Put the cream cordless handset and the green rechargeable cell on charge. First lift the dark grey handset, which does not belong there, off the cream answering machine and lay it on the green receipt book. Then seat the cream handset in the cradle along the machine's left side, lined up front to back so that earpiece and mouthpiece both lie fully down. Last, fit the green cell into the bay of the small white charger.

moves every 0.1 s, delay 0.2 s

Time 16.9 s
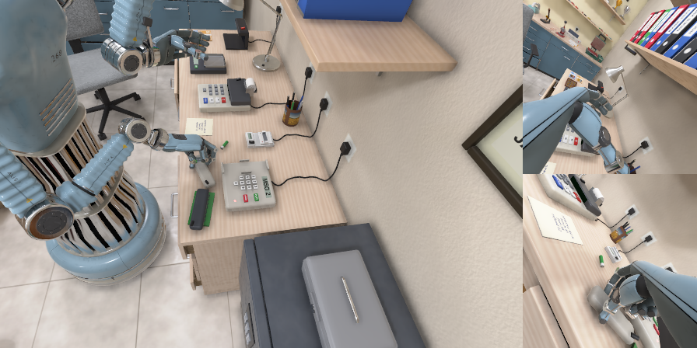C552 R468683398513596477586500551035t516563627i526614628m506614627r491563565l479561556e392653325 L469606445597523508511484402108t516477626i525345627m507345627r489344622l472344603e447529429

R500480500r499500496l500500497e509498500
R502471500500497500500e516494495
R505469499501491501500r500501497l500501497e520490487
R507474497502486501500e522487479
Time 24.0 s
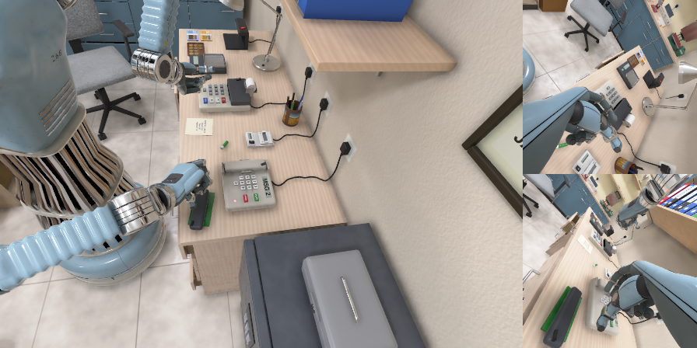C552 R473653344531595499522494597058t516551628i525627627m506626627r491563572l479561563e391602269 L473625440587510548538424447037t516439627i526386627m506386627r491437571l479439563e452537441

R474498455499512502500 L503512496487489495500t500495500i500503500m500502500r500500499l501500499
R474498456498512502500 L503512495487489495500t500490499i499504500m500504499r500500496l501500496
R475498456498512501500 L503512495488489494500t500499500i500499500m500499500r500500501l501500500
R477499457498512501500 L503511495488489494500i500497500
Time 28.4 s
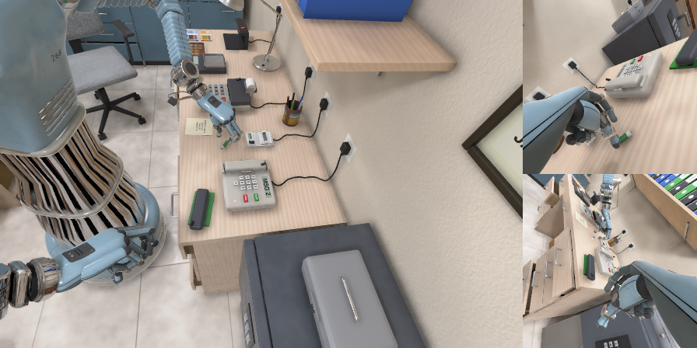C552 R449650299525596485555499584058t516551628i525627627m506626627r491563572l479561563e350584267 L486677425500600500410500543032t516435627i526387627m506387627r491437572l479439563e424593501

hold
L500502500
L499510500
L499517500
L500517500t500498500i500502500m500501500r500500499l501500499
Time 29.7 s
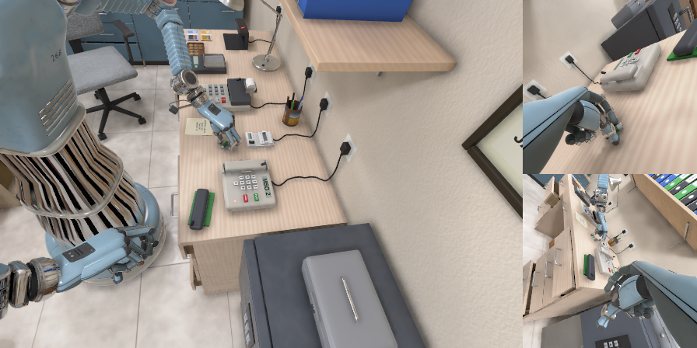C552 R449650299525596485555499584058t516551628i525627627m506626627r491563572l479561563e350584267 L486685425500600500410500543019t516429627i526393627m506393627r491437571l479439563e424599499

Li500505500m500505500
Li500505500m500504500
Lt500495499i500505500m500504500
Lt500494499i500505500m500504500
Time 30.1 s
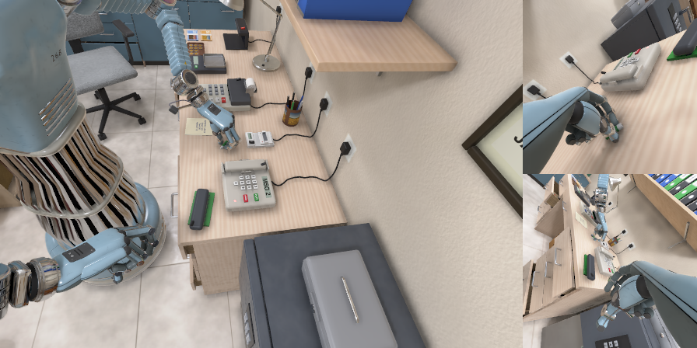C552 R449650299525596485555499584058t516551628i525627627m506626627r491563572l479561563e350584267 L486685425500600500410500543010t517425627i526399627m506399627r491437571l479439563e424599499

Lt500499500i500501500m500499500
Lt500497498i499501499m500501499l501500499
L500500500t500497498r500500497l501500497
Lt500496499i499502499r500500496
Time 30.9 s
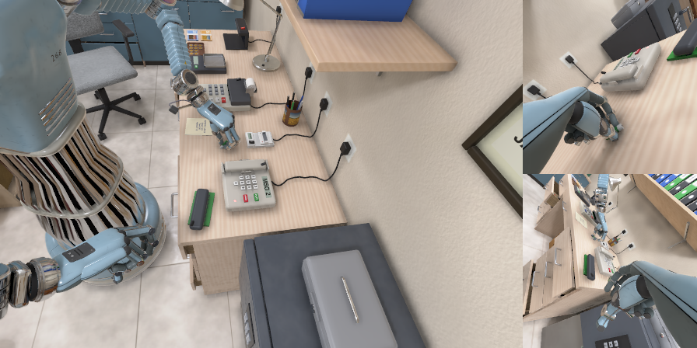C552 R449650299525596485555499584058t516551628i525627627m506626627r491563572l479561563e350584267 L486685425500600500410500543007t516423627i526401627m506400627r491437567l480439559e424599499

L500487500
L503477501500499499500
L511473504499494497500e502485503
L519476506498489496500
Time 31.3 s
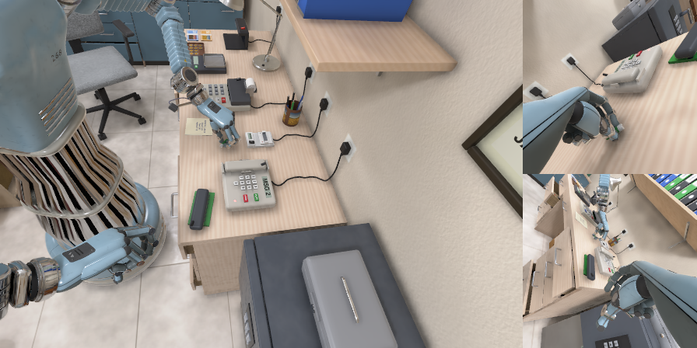C552 R449650299525596485555499584058t516551628i525627627m506626627r491563572l479561563e350584267 L487679425501600500409501542006t516423627i526401628m507400627r490437565l479439558e424596501

L524483507497487494500
L526491508497485493500
L528496509496484494500
L530498509496483496500
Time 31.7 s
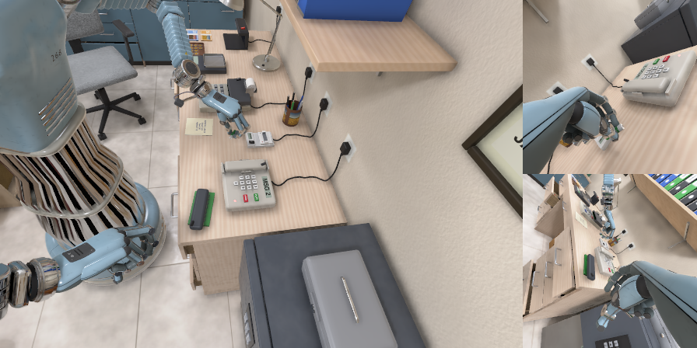C552 R449650299525596485555499584058t516551628i525627627m506626627r491563572l479561563e350584267 L497672428509600498403510524006t516423627i526401628m507400627r490437565l479439558e425596500

L531499509496483500500e513508487
L531500509495484503500e516503485
L531500509495484506500
L530501509496485507500
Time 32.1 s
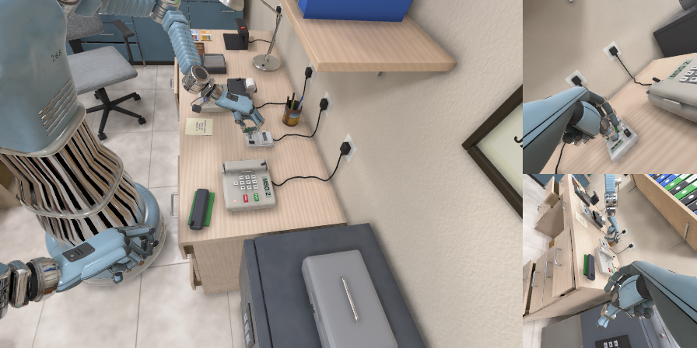C552 R449650299525596485555499584058t516551628i525627627m506626627r491563572l479561563e350584267 L511671433511599493401511498006t516423627i526401628m507400627r490437565l479439558e430601494

L528503508497487507500
L525507507497490505500
L516509505498494502500
L507510503
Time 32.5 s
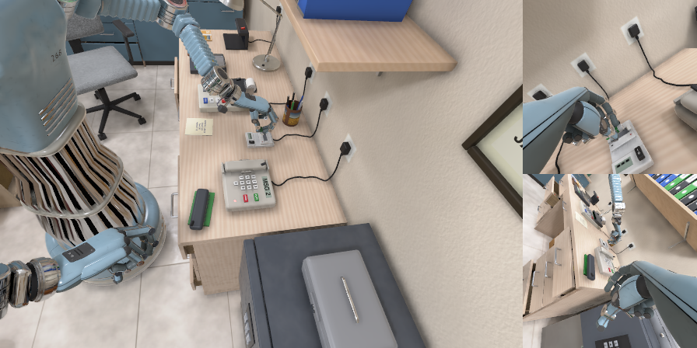C552 R449650299525596485555499584058t516551628i525627627m506626627r491563572l479561563e350584267 L523673436502599488402500478006t516423627i526401628m507400627r490437565l479439558e437602487

L502506501
hold
hold
L500500500
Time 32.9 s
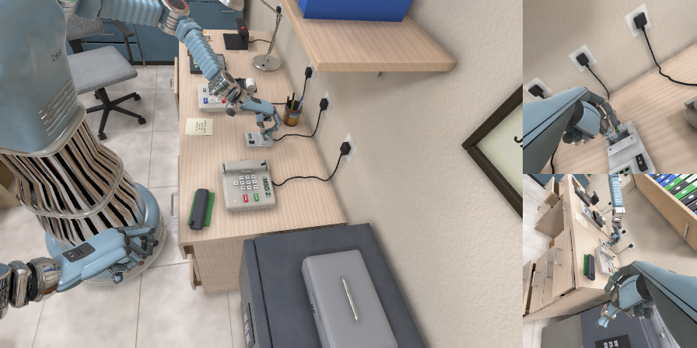C552 R449650299525596485555499584058t516551628i525627627m506626627r491563572l479561563e350584267 L525676437503599488403500476006t516423627i526401628m507400627r490437565l479439558e437603486

hold
L500502500501501500500t502497499m500503499
L500504499
L500504499
L500503500
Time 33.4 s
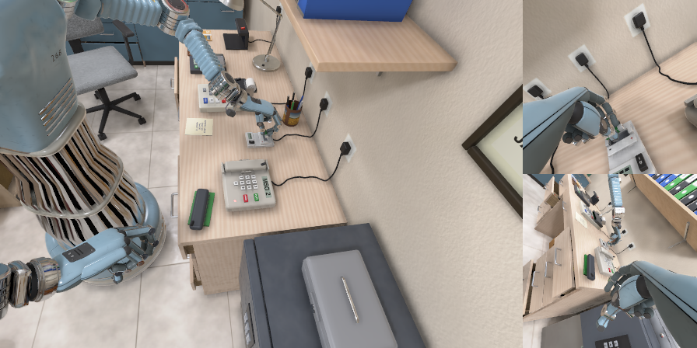C552 R449650299525596485555499584058t516551628i525627627m506626627r491563572l479561563e350584267 L525677437503599489403500477006t517423627i526401628m507401627r490437565l479439558e438604485

L500502501
L500503501
L500503501
L499503501
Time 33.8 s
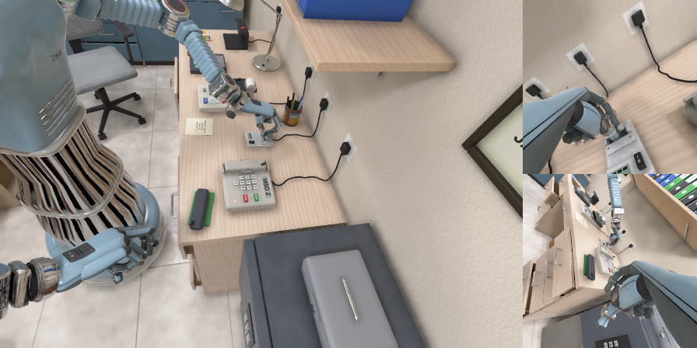C552 R449650299525596485555499584058t516551628i525627627m506626627r491563572l479561563e350584267 L525678437503599489403500477006t517424627i526401628m507401627r490437565l479439558e437605485

L499504500
L500504500
hold
Lt500497499m500501499
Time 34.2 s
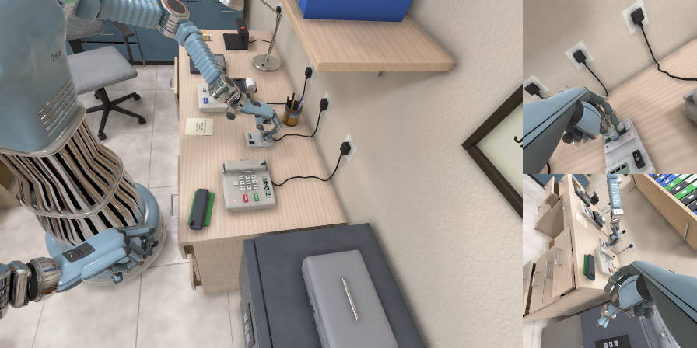C552 R449650299525596485555499584058t516551628i525627627m506626627r491563572l479561563e350584267 L525680437503599489403500477006t517424627i526401627m507401627r490437565l479439558e437606484

Lt500499500i500501500m500501500
L499501500t500501500i500498500m500498500
L499499500t500502499i500496500m500496500e503495500
L500497500501500501500t501502500i500495500m500495500e503494500
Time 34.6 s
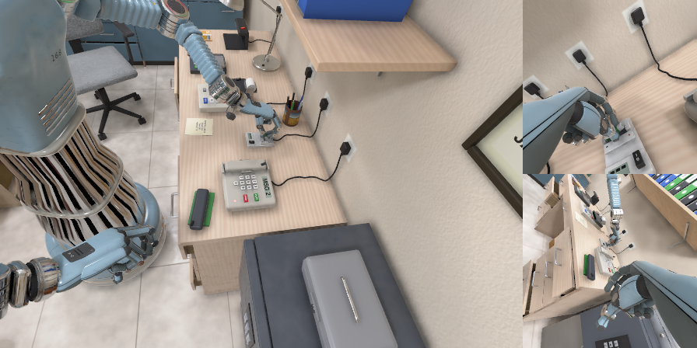C552 R449650299525596485555499584058t516551628i525627627m506626627r491563572l479561563e350584267 L525680437503599489403500477007t517425627i526401627m507401627r490437565l479439558e437606485

L500492499504500501500t500504500e504494498
L500487498506500501500t499498501i500505500m500504501r500500506l501500505
L500489498507500501500t499493499i500506500m500505500
L500493499507500502500t499493499
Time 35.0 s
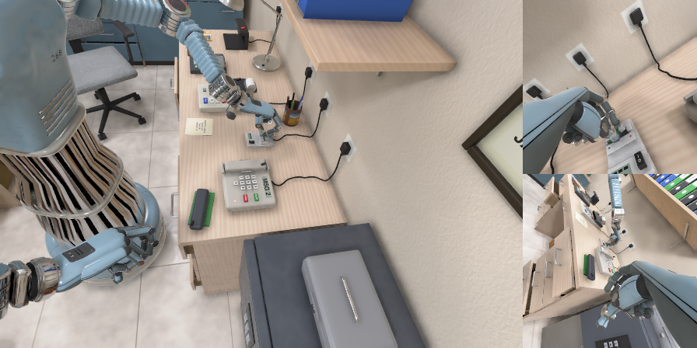C552 R449650299525596485555499584058t516551628i525627627m506626627r491563572l479561563e350584267 L525677437501600494403500477013t517427627i526397627m507397627r491437567l479439558e439603484

L500497500505500501500t500500499i500506500m500505500
L500498500m500505500
Lt500504500
Lt500499500
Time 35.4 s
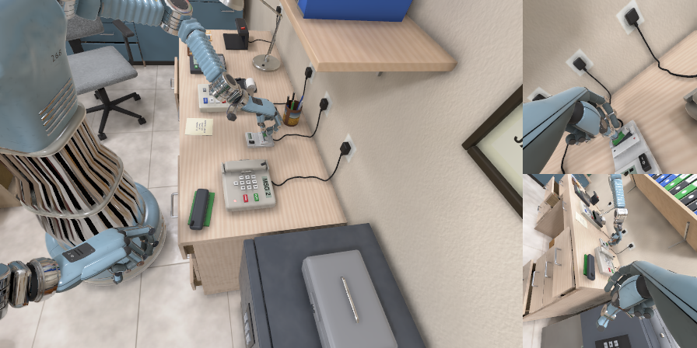C552 R449650299525596485555499584058t516551628i525627627m506626627r491563572l479561563e350584267 L525675437500600501403500477002t516423626i526406627m507404627r491437571l479439562e441602482

L500500500t500496500m500501500
L499502498
L499504497t500501500
L499504498t500501500
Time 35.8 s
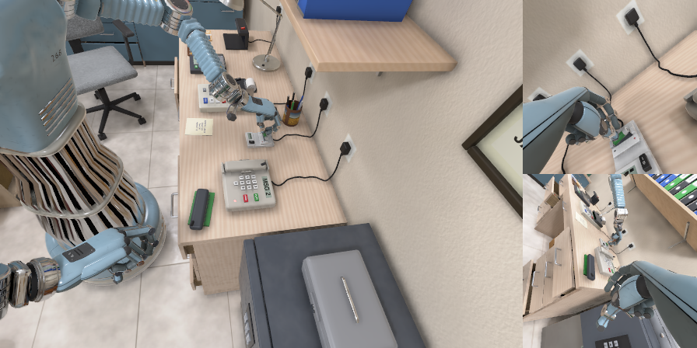C552 R449650299525596485555499584058t516551628i525627627m506626627r491563572l479561563e350584267 L525675437500600501403500477000t516421626i526407627m507406627r491437571l479439562e441602482

L499504499t500499500
L499504500t500494498i499503499m500502499r500500498l501500499
L499505500t501488496i498505498m500505498r500500496l501500496
L499507501t501484494i498508498m499508497
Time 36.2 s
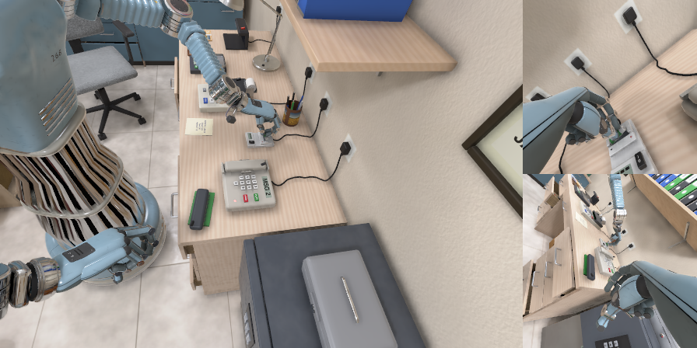C552 R449650299525596485555499584058t516551628i525627627m506626627r491563572l479561563e350584267 L524676436500600501403500477000t516420626i526408627m507407627r491437571l479439562e441603481

L499508501t501489496i498505499m499506498r500500496l501500496
L498510501t501494498i499503500m500503499r500500496l501500497
L498512501t500501500i501497502m500498501l501500497
L498514502t500502500i501496503m500497501r499500496l500500497
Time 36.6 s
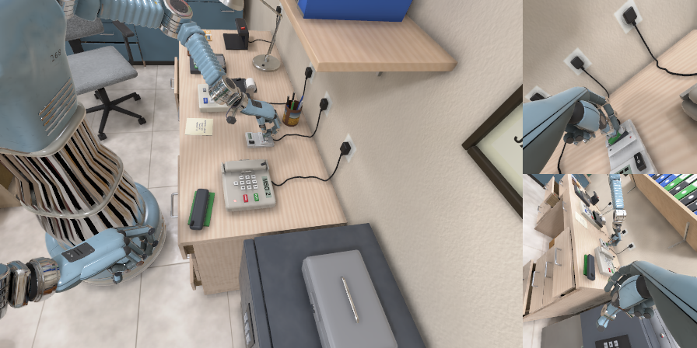C552 R449650299525596485555499584058t516551628i525627627m506626627r491563572l479561563e350584267 L525677436501600500403501477000t516417625i525410625m506409626r491437566l479439558e441604481

L497516502i501496503r499500500l500500501
L496517501t500499500r499500504l501500504
L496519502r500499506l501501505
L496521502r500499505l501500504
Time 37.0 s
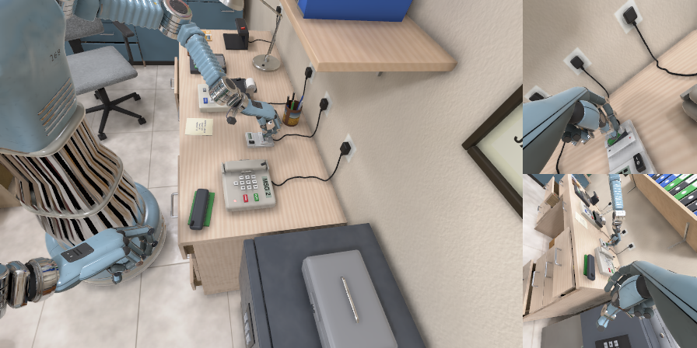C552 R449650299525596485555499584058t516551628i525627627m506626627r491563572l479561563e350584267 L525678436502600500403501477000t515419625i525410623m506406627r490438565l479439557e441604481

L496523502t502484493i499503502m500508497r500500501l501500501
L501502501500500500500t503482492i499504502m499509497r500500496l501500497
Lr500500496
Li499505501r500500496l501500497
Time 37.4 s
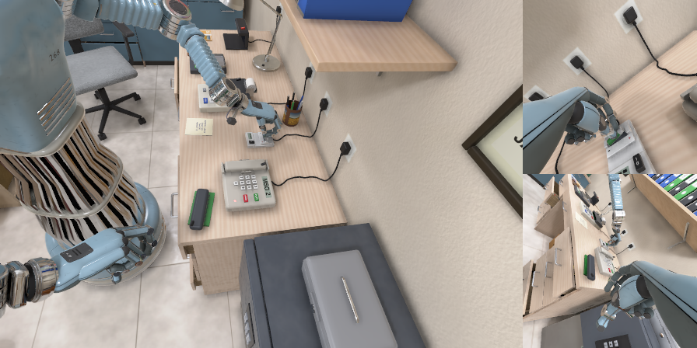C552 R449650299525596485555499584058t516551628i525627627m506626627r491563572l479561563e350584267 L525678436502600499403501477000t515416625i525410623m506408626r491437568l479439560e440605481

R499500500 Lt503488495i498507501m500510498r499500496l501500497
L500504500t503491496i499506501m501508498l501500497
Lt502493497i499504501m501506499r499500497l500500497
L498503500i500499502m501502499r500499498l500499498
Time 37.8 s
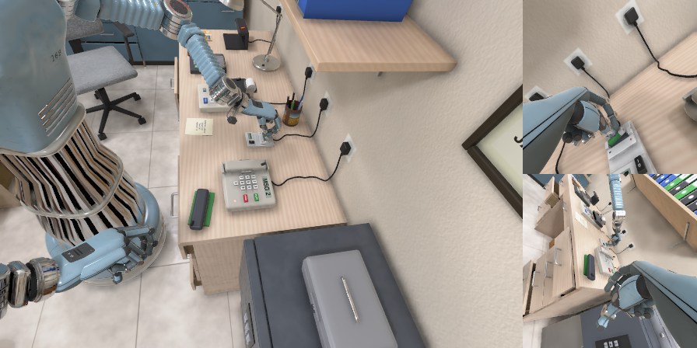C552 R449650299525596485555499584058t516551628i525627627m506626627r491563572l479561563e350585267 L526677436502600499403502477000t514417625i525412625m505410627r491438563l479439556e440605481

L498497499t502495498i500496502m500499500r500500496l500500497
L499490499t502497498i501495502m500498500r500499498l500499498
L500483500t501498499r500499500l501500500
L500482501r500499502l501500502
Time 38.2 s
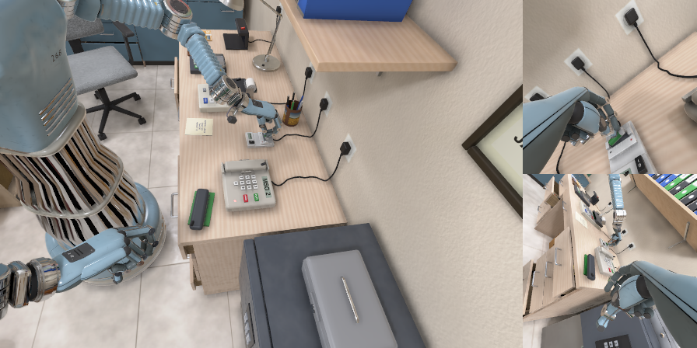C552 R449650299525596485555499584058t516551628i525627627m506626627r491563572l479561563e350585267 L526675436502600499403502477000t515417625i525408626m507407627r491438560l478438553e441604482

L500489500r500499503l501501503
L500496500
hold
Lr500500501
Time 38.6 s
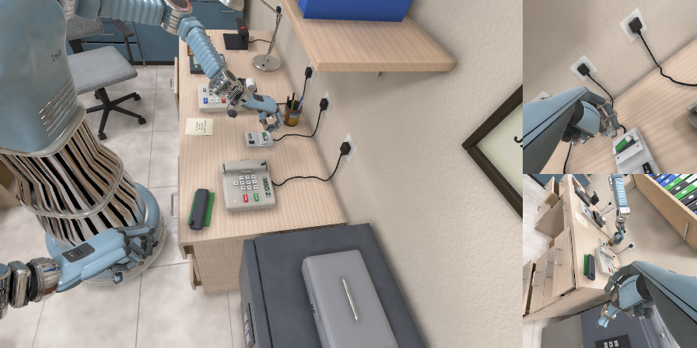C552 R449650299525596485555499584058t516551628i525627627m506626627r491563572l479561563e350584267 L526670436502600500403502477000t516417625i526407627m507407627r491437563l479439555e441601483

Lt501497499
L499502501497500500500t501498499i500497500m500497500r500500502l501500502
L499504502495501500500t500509502i501490501m500489501r500500503e496499505
L499505502494501499500t500515502i500488501m500489501l500500502e495499506
L498505501493501499500i500487500m500487500r499500503l500500502
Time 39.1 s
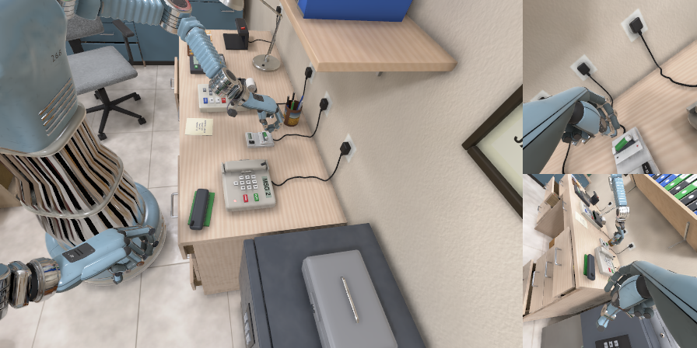C552 R449650299525596485555499584058t516551628i525627627m506626627r491563572l479561563e350584267 L526671436502600496403501478000t516417625i526403627m507403627r491437565l479439557e440601484

L498506501493501500500t499513501i499491500r499500503l500500502
L499504502494501499500t500507501l501500502
L498504502494500499500t500500501r500500503l501500502
L498505501493500499500r500500503l501500502
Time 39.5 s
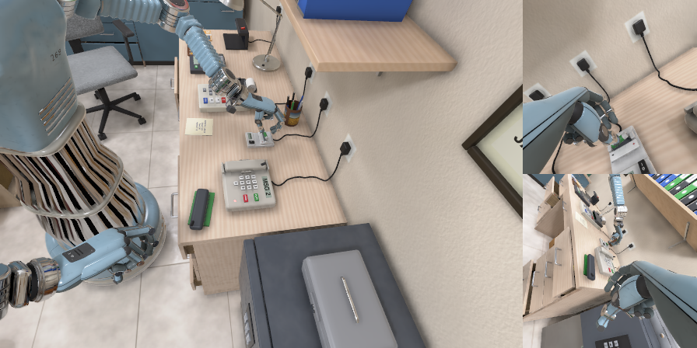C552 R449650299525596485555499584058t516551628i525627627m506626627r491563572l479561563e350584267 L525673437503599486402500479027t515434627i526390627m507390627r490437568l479439560e437602487

L499505501494501499500l501500502
L499505502494501499500t500500499
L499506501t501499498l501500501
L499509501499500500500
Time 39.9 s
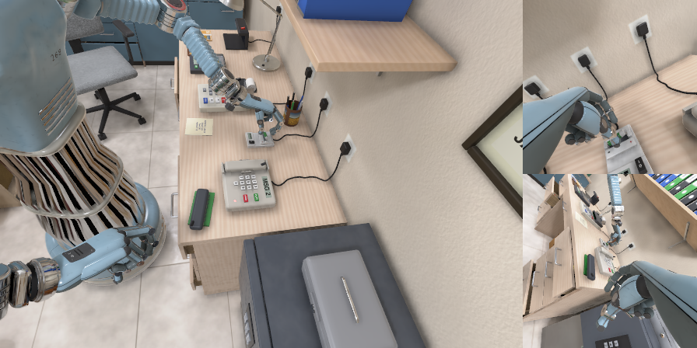C552 R449650299525596485555499584058t516551628i525627627m506626627r491563572l479561563e350584267 L525675436505597477402500480026t516432628i526390628m507390627r490437571l479439562e434604489

L500509500
L500508500t500499500i500501500m500501500
L500505500
L500503500
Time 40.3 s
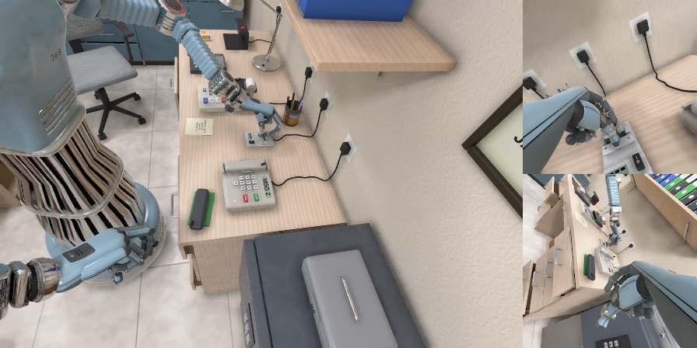C552 R449650299525596485555499584058t516551628i525627627m506626627r491563572l479561563e350584267 L525679437505597476402500480025t516432627i526390628m507390627r490437571l479439562e433606488

hold
hold
Lt500499501i500505500m500505500
L499500500t500495500
Lt500495499i500505500m500505500
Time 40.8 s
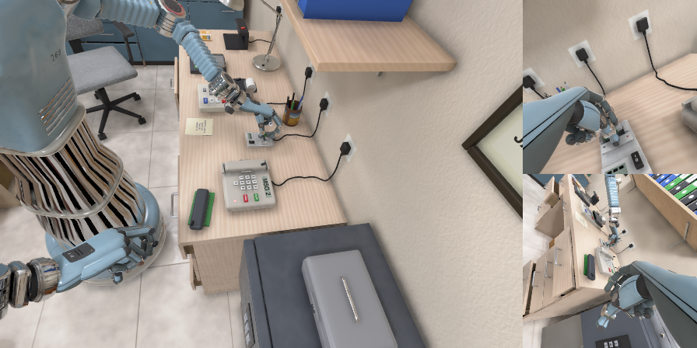C552 R449650299525596485555499584058t516551628i525627627m506626627r491563572l479561563e350584267 L525680437505597476402500480023t516431627i526391628m507392627r490437571l479439562e433607488

Li500505500m500505500
Li500505500m500505500
Li500505500m500505500
Li500505500m500505500
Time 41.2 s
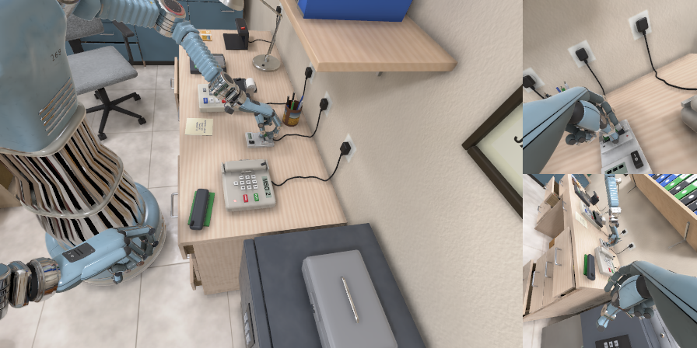C552 R449650299525596485555499584058t516551628i525627627m506626627r491563572l479561563e350584267 L525680437505597476402500480011t517426627i526398628m507399627r490437571l479439562e433607488

Lt500495499i500501500m500500499
Lt500492498i499500499m500500499r500500498l501500498
Lt500491498r500500496l501500497
Li499502499m500502500l501500496
